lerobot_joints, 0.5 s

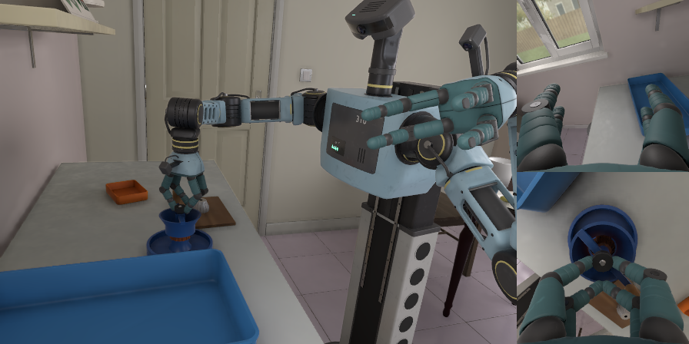R joints 83 24 -78 82 83 -98 103, 522 -87 124, 0 0 -100, 68 -73 0, 18, tips 19 -17 129, 19 17 130, -19 5 125, -19 -5 125. L joints 9 52 56 134 -111 88 -95, 413 439 423, 98 0 -22, -6 -96 -26, 112, tips 19 66 131, 19 -66 131, -19 -66 131, -19 66 131. Torso joints 698. Base. Camera 757 735 495, -44 -84 -31, -90 44 7
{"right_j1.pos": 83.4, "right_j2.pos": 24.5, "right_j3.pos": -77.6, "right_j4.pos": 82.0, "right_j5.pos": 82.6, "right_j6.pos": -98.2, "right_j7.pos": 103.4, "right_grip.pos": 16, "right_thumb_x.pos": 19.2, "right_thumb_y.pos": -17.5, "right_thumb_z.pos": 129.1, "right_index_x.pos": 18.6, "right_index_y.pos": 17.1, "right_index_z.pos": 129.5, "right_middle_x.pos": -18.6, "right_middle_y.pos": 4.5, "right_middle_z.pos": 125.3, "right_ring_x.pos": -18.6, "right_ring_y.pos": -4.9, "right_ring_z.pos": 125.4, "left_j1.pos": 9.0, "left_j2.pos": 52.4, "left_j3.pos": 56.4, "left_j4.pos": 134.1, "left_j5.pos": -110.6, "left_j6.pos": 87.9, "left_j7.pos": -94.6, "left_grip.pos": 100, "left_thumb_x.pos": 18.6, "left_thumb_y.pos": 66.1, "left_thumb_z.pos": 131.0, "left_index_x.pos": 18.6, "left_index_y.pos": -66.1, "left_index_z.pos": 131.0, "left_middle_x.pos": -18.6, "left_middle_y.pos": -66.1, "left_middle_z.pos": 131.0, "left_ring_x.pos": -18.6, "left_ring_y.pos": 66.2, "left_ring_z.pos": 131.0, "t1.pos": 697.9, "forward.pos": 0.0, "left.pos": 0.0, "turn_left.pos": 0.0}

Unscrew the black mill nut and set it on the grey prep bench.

{"right_j1.pos": 83.8, "right_j2.pos": 24.2, "right_j3.pos": -77.8, "right_j4.pos": 80.8, "right_j5.pos": 82.9, "right_j6.pos": -98.7, "right_j7.pos": 89.9, "right_grip.pos": 3, "right_thumb_x.pos": 18.6, "right_thumb_y.pos": 13.8, "right_thumb_z.pos": 111.5, "right_index_x.pos": 18.6, "right_index_y.pos": -26.9, "right_index_z.pos": 97.5, "right_middle_x.pos": -18.6, "right_middle_y.pos": -24.9, "right_middle_z.pos": 102.0, "right_ring_x.pos": -18.6, "right_ring_y.pos": 24.8, "right_ring_z.pos": 102.2, "left_j1.pos": 9.0, "left_j2.pos": 52.5, "left_j3.pos": 56.4, "left_j4.pos": 134.1, "left_j5.pos": -110.6, "left_j6.pos": 88.0, "left_j7.pos": -94.6, "left_grip.pos": 100, "left_thumb_x.pos": 18.6, "left_thumb_y.pos": 66.1, "left_thumb_z.pos": 131.0, "left_index_x.pos": 18.6, "left_index_y.pos": -66.2, "left_index_z.pos": 131.0, "left_middle_x.pos": -18.6, "left_middle_y.pos": -66.2, "left_middle_z.pos": 131.0, "left_ring_x.pos": -18.6, "left_ring_y.pos": 66.2, "left_ring_z.pos": 131.0, "t1.pos": 697.7, "forward.pos": 0.0, "left.pos": 0.0, "turn_left.pos": 0.0}
